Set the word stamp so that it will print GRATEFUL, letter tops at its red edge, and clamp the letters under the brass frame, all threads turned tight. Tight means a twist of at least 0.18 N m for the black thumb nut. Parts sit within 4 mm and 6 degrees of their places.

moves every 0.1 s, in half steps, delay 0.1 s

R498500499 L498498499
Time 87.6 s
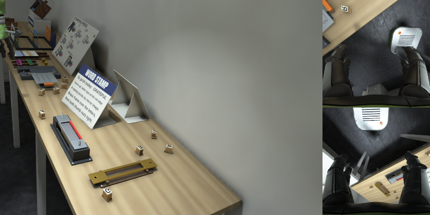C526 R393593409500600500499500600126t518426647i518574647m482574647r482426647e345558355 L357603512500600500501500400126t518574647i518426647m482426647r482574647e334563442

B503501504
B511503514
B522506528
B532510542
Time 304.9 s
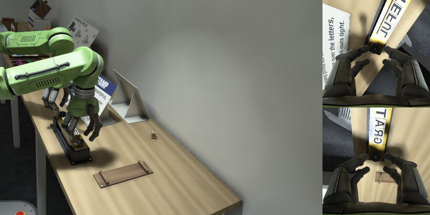C526 R461627436500600500573500568034t519475647i518525647m482525647r482475647e391581408 L428627480501600500452500412034t518525647i518475647m482475647r482525646e355577503

R506510494500480500500e501496499 L489510500500460500500
R503514497 L494516500500480500500
R499516499499496499500 L497516500500494500500
hold
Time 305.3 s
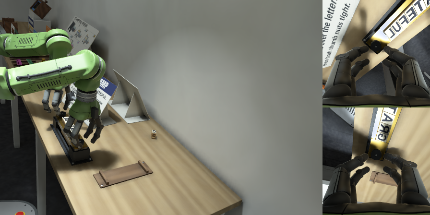C526 R462630435499600500563501578034t519475647i518525647m482525647r482475647e391580408 L426629480501600500479500402034t518525647i518475647m482475647r482525646e354580504

L497502500
hold
hold
R500504500503500500500i500499500m500499500r500501500 L497504500i500501500
R501508499t500503500i500496500m500497500r500503500 L499508501500500503500t500496500i500503500m500503500r500497500
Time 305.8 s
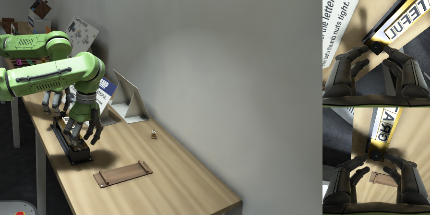C526 R462631435500600499563501578034t519475647i518525647m482525647r482475647e391580408 L426631480501600500479500402034t518525647i518475647m482475647r482525646e353580504

Rt500505500i500494500m500495500r500505500 L500508500t500494500i500506500m500505500r500495500
Ri500494500m500495500r500505500 Lm500505500
Rt500505500i500494500m500495500r500505500 Lt500494500i500506500m500505500r500495500
Rt499500500i500497500m500495500r500505500 Lt500500499i500501500m500505500r500495500
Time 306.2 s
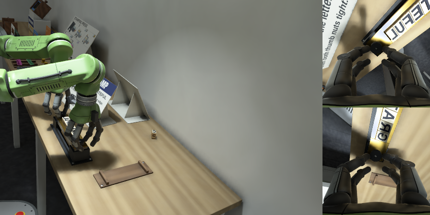C526 R462632435500600500563500578026t519479647i518521647m482521647r482479647e391581408 L426632480499600500479500402026t518520647i518479647m482479647r482521646e354580504

Rt500499500i500499499m500495500r500505500 Lt500500499m500505500r500495500
Rm500495500r500505500 Lm500505500r500495500
Rm500495500r500505500 Li500501499m500505500r500495500
Rm500495500r500505500 Lm500505500r500495500
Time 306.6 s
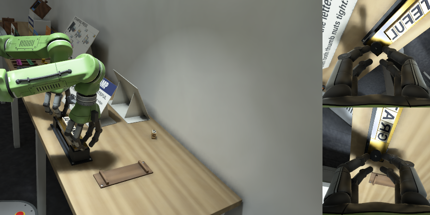C526 R462632435500600500563500578026t518478647i518520647m482516647r482484647e391581408 L426632480499600500479500402026t518521647i518479647m482484647r482516647e354580504

Rm500495500r500505500 Lm500505500r500495500
Rm500494500r500506500 Lm500505500r500495500
Ri500499500m500494500r500506500 Lm500505500r500495500
Rm500494500r500506500 Lm500505500r500495500
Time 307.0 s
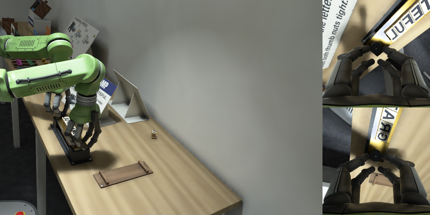C526 R462632435500600500563500578026t519478647i518520647m482510647r482490647e391581408 L426632480499600500479500402026t518521647i518479647m482490647r482510647e354580504

Rt500507498i500491497m500492496r500508496 Lt500496499i500507498m500506497r500494497
Rt500517493i500476490m500479487r500521487 Lt500487496i500520493m500517491r500483491
Rt500526487i500464480m500467476r500533476 Lt500486495i500520492m500517490r500483490
Rt500527487i500462478m500466475r500534475
R497498500500506500500i500462478 L499498501500504500500t500486495i500520492m500518491r500483491
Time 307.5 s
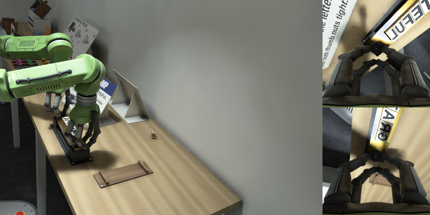C526 R462632435500600500563500578021t519481646i518518646m482505645r482495645e391581408 L426632480499600500479500402022t518519646i518481646m482495645r482505645e354580504

R496498499500510500500m500466476r500534476 L499498501500508500500i500521492r500482491
R496498499500512500500 L499498501500512497500t500485494m500519490
R496498499500512500500 L499498501500512497500
R496498499500510500500 L499498501500512500500
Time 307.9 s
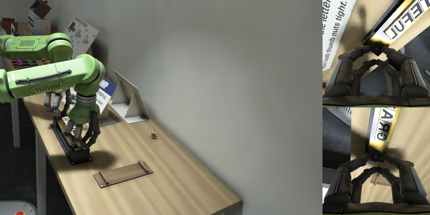C526 R462632435500600500567500574020t518482646i518518646m482505645r482495645e391581408 L426632481499600500474500403022t518519646i518481646m482495645r482505645e354580504

R497498497501512499500 L500498500500514500500t500483492i500525489m500522487r500478487
R497498497500520500500 L501498501500522500500t500480491i500529486m500526484r500474484
R494498497500530500500 L500498503500530500500t500477490i500532484m500529482r500471482
R494498497500536500500 L501498504500534500500t500475488i500536481m500532479r500468479
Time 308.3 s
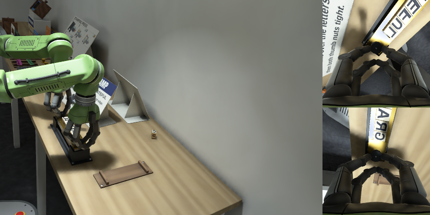C526 R462632434500600500575500566020t518482646i518518646m482505645r482495645e390581408 L426632481499600500462500408021t519518646i518481646m482495645r482505645e354579504

R493498496500536500500 L501498504499534499500t499473486i500539478m500534475r500466476
R494498497500536500500 L501498504499536499500
R494498497500536500500 L501498504500534500500
R494498497500528500500 L500498503500526500500m500534476
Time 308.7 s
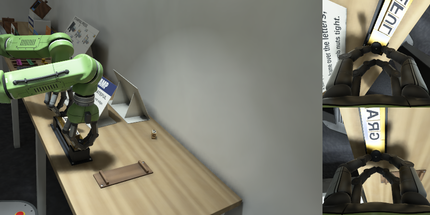C526 R461632434500600500587500549021t517481646i518518646m482505645r482495645e390582407 L427632482500600500443500418021t519518646i518481646m482495645r482505645e354579504

R496498499500520500500 L499498501500518500500
R499498501500496500500 L499500499500496500500
hold
Ri499463479
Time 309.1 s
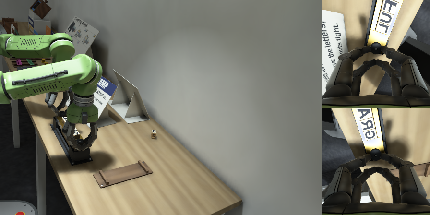C526 R461632433500600500592500539019t517482646i518517646m482505645r482495645e389582407 L427632483499600500435500424020t519518646i518481646m482495645r482505645e354579503

Ri499463479
Ri499463479
R496498504500498500500t501518492i499474488m500476486r500524486 L497498500500500500500t500482492i500527488m500524486r500476486
R494498506501494501500t500504498i500494498m500494497r500506497 L499496499499496499500t500496498i500507498m500506497r500494497
R494498509501490501500t500499500i500501500m500501500r500499500 L497496497500492497500t500501500i500499500m500499500r500501500
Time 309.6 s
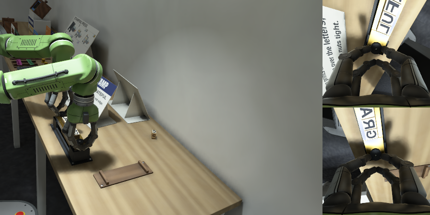C526 R461632433500600499591500542020t518481646i518517646m482505645r482495645e389582407 L427632482499600500438500422021t519518646i518481646m482495645r482505645e354579503

R496498507501488501500t500499500i500501500m500501500r500499500 L497496497500490497500t500501500i500499500m500499500r500501500
R497498506500484500500t500499500i500501500m500501500r500499500 L497496497500486500500t500501500i500499500m500499500r500501500
R497498503500482500500t500499500i500501500m500502500r500498500 L497498497500482500500t500502500i500499500m500498500r500502500
R500498503500480500500t501493500i500506500m500509500r500491500 L497498497500480500500t500507500i500494500m500491500r500509500
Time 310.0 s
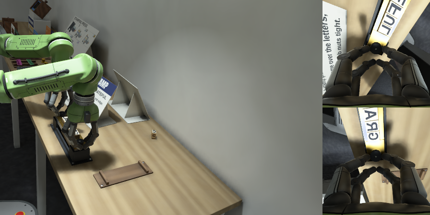C526 R461632434500600500587500550026t517479646i518521646m482507646r482493646e390582407 L427632482500600500445500416026t519520646i518478647m482493646r482507646e354579504

R501498501500478500500t501492500i500507500m500515500r500485500 L494498497500480500500t500508500i500493499m500484500r500516500
R501498501501474499500t501495500m500515501r500485501 L496498496500476500500t500505501i500495500r500515501
R501500504501464499500t500500501i500501500 L496500496500466500500t499500500i500499500m500490501
R501500504500458500500t500503500i500498500 L497502494500460500500t500497500i500503500
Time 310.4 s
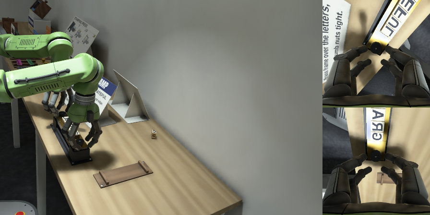C526 R461632435500600500577500564039t518472646i518527646m482521646r482479646e390582408 L427632481500600500459500409039t519527647i518472646m482479646r482521646e354579504

R503500503500466500500t500504500 L496502496500468500500
R501500501500480500500 L496500496500480500500
Li500501500
hold
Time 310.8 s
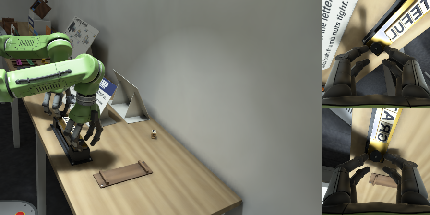C526 R462632435500600500562500578033t518476646i518525646m482524647r482476647e391581408 L426632480500600500478500402034t519525646i518475646m482476647r482524647e354580504

hold
L500500500
R499498496t500502500i500498500m500497500r500503500 L500500500499498499500t500498500i500502500m500503500r500497500
Rt500504500i500496500m500495500r500505500 Lt500496500i500504500m500505500r500495500
Rt500504500i500496500m500495500r500505500 Lt500496500i500504500m500505500
Rt500504500i500496500m500495500r500505500 Lt500496500i500504500m500505500r500495500
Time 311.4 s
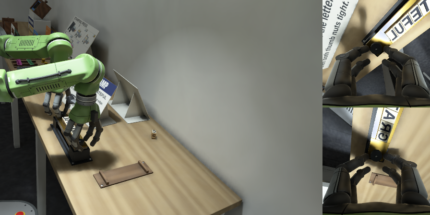C526 R462632435500600500563500578030t518478646i518523646m482522647r482478647e391581408 L427632480500600499480499402030t519523646i518477646m482478647r482522647e354580504

Rt500504500i500495500m500495500r500505500 Lt500496500i500505500m500505500r500495500
Rt500499500i500501500m500495500r500505500 Lt499500500i500500501m500505500r500495500
Rt500499500i500501500m500495500r500505500 Li500499500m500505500r500495500
Rm500495500r500505500 Lt500501500m500505500r500495500
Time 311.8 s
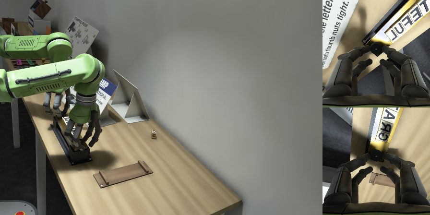C526 R462632435500600500563500578025t518480647i518521647m482516647r482484647e391581408 L427632480500600499479499402025t519520647i518479647m482484647r482516647e354580504

Rm500495500r500505500 Lm500505500r500495500
Rm500495500r500505500 Lm500505500r500495500
Rm500495500r500506500 Lm500506500r500495500
Rm500494500r500506500 Lm500506500r500495500
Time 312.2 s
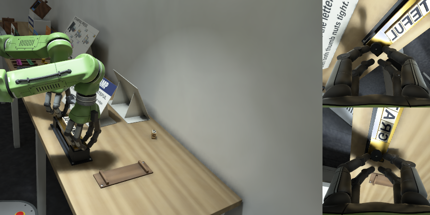C526 R462632435500600500563500578027t518479647i518522647m482510647r482490647e391581408 L427632480500600499479499402027t519521647i518478647m482490647r482510647e354580504

Rt500501499i500498499m500498499r500502499 Lr500495500
Rt500512496i500482494m500485492r500515492 Lt500489496i500516495m500514493r500486493
Rt500523491i500468486m500472482r500528482 Lt500497500i500503500m500503499r500497499
Rt500528486i500461478m500464474r500536474 Lt500497500i500504499m500506498r500494498
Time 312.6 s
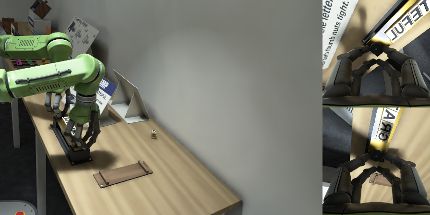C526 R462632435500600500563500578024t518480646i518521646m482506646r482494646e391581408 L427632480500600499479499402024t519520646i518479646m482494647r482506647e354580504

Ri500462479 Lt500487495i500519492m500521489r500480489
Rm500466476r500534476 Lt500476489i500533483m500534478r500467478
R499498501500502500500t500526487 L499500499500502500500t500473485i500538478m500538471r500462472
R497498500500512500500 L499498501500514500500t500474486i500537479m500537472r500463473
R496498499500524500500 L499498504501528499500i500538479m500537472r500462473
